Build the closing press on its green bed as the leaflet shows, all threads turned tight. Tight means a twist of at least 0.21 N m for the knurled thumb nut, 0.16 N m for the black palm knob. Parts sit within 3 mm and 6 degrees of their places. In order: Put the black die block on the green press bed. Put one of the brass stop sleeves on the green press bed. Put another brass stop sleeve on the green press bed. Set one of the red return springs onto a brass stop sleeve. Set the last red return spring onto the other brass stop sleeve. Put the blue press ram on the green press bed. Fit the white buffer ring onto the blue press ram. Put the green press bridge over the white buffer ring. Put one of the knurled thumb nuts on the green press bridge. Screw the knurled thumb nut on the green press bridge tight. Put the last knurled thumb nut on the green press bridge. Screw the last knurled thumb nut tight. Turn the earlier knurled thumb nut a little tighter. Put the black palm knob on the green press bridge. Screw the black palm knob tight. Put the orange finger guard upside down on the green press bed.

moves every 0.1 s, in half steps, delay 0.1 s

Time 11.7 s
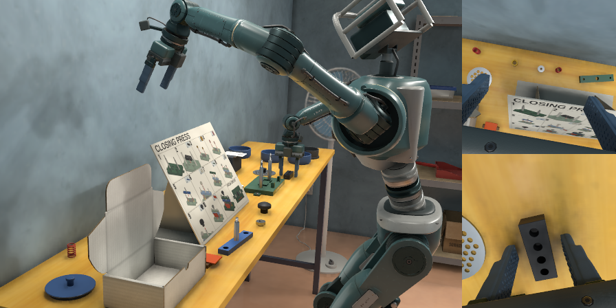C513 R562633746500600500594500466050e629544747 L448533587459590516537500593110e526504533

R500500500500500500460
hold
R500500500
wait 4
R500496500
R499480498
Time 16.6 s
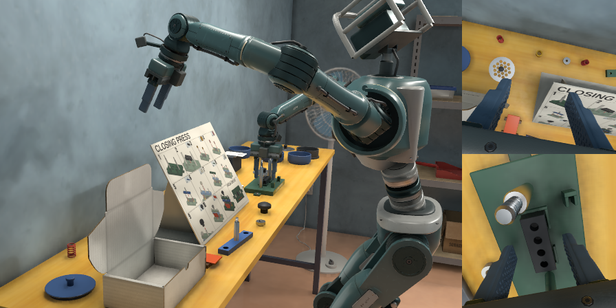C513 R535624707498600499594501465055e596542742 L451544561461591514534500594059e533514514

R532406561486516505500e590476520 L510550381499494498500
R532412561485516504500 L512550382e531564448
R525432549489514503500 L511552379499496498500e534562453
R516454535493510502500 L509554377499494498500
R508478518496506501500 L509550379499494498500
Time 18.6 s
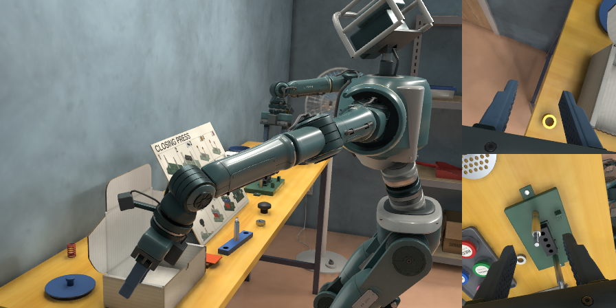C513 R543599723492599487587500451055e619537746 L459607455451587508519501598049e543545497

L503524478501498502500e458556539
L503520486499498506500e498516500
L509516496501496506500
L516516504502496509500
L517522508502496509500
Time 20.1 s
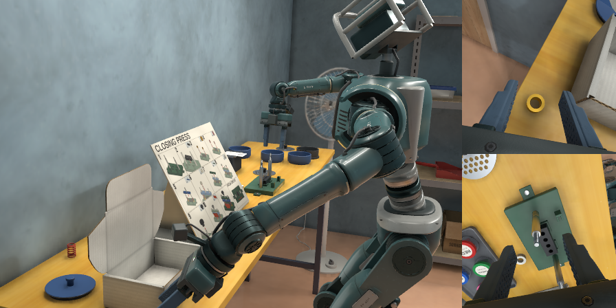C513 R543599723492599487587500451055e619537746 L471621462432573505508500600049e571548485

L502514500
L503528503
L501538502
L500538502
L500534500
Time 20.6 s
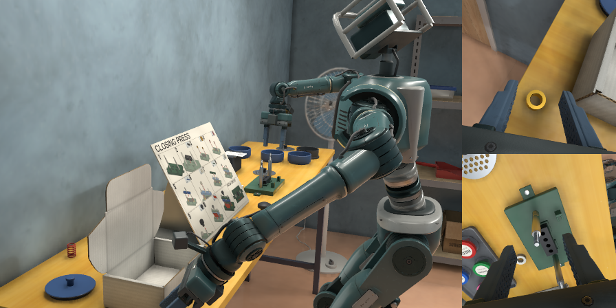C513 R543599723492599487587500451055e619537746 L471626463432573506508499600049e569549486

L500528500
L500518498
hold
hold
hold
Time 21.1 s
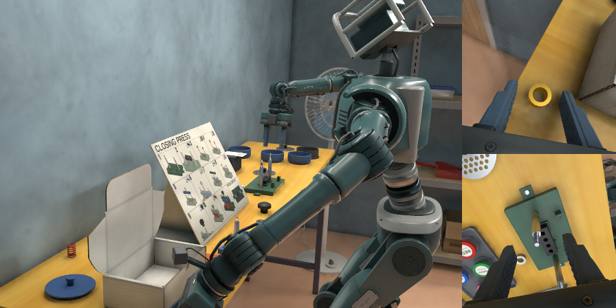C513 R543599723492599487587500451055e619537746 L471632463432573506508499600049e565550487

L502500500498500500460
L500500500498500500460
L500500500500500500460
L500500500500500500462
L500500500500500500500
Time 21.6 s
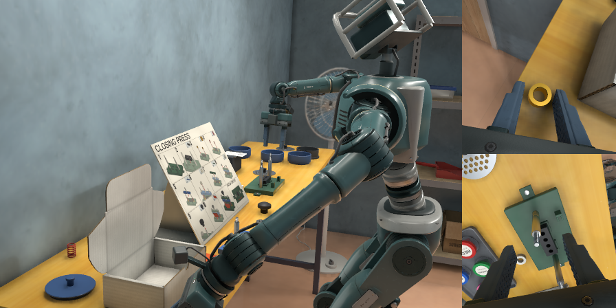C513 R543599723492599487587500451055e619537746 L471631463432573505508500600029e565550487

hold
hold
hold
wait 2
L501488502
L505468505
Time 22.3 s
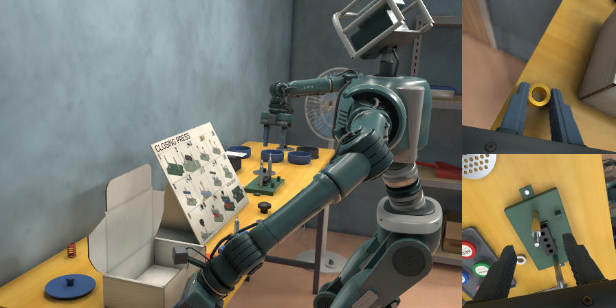C513 R543599723492599487587500451055e619537746 L471631463432573505508500600023e565550487

L523452514502496499500
L548442530504492499500
L558440549
L550444564502498500500
L538456581502506499500
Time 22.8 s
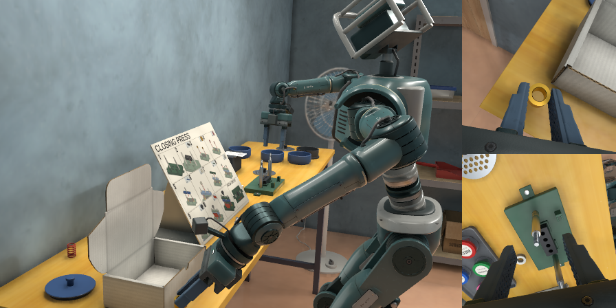C513 R543599723492599487587500451055e619537746 L481618470432574503504499600023e579543484

L529466600502514499500
L526472615500522498500
L521474626500526500500
L519476632500528500500
L520478630500526500500
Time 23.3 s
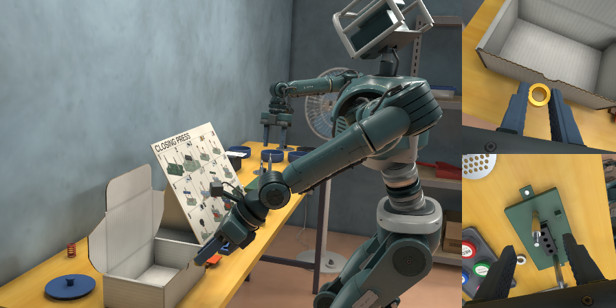C513 R543599723492599487587500451055e619537746 L487610499435574514520499598023e585528486

L519486618500520498500e479468511
L515496600501512496500e492504498
L508502584501506496500e494530490
L507506582501504496500e486538490
L508510601499506496500
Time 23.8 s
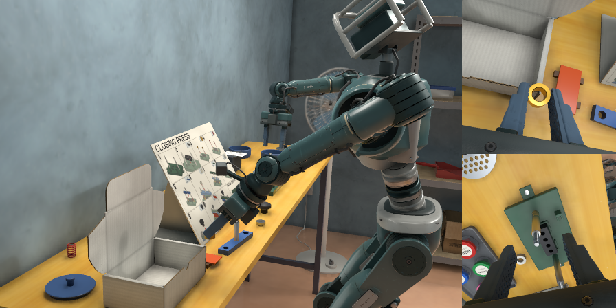C513 R543599723492599487587500451055e619537746 L491607525439576522532498595023e581523487

L510512622498506493500
L509512632498504493500
L511510634498506493500
L516506636497512495500
L525502634499518498500
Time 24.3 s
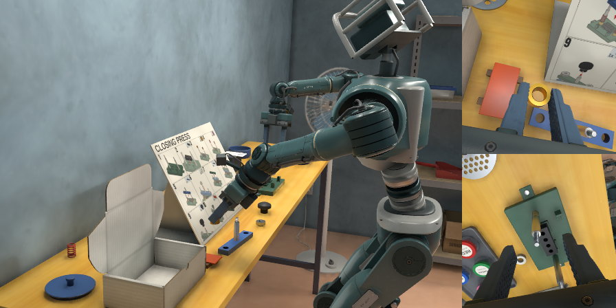C513 R543599723492599487587500451055e619537746 L493610558444579524538499593023e567539487

L534496632500524500500
L540490633501528502500
L542486632503530503500
L544488632503532503500e417558570
L544488632501532502500e414552584
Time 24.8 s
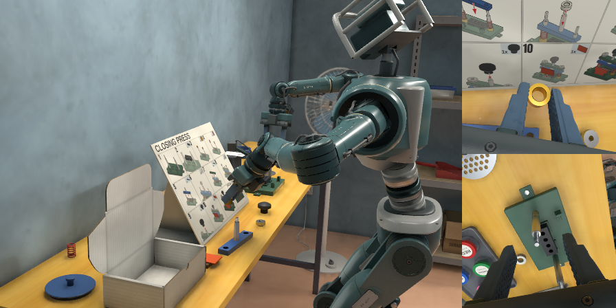C513 R543599723492599487587500451055e619537746 L502608593450579537558499581023e544556497

L544488632501532502500e417550597
L545488630503532503500e429548606
L546488631503532503500e436540612
L546486633503532503500e442528620
L546486633503532503500e450512622
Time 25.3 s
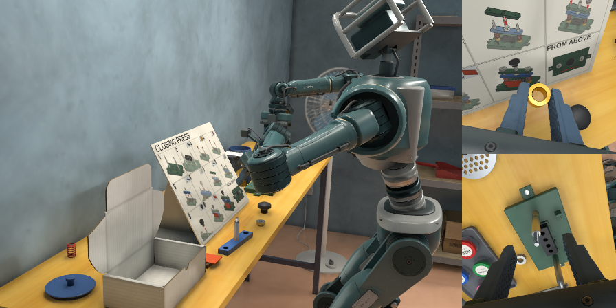C513 R543599723492599487587500451055e619537746 L513605627461577551579500562023e523569523

L546486631504532501500e460504622
L546486631504532501500e471502620
L545486630504532501500e482502617
L545486628506532501500e493498615
L544488624506530501500e500494609
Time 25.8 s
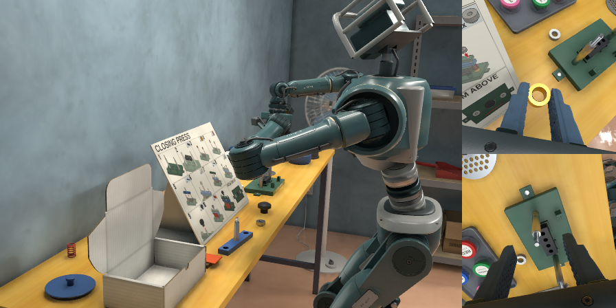C513 R543599723492599487587500451055e619537746 L524602662476575562593500537023e513571555

L541490611504526501500
L531490586504520501500
L519494556502514500500
L508496527502508500500
hold
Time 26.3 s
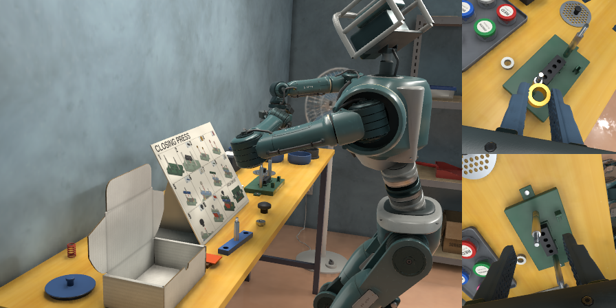C513 R543599723492599487587500451055e619537746 L532600685488573567598500518023e514569577

hold
hold
L495502519
L493506537498498500500
L493524535
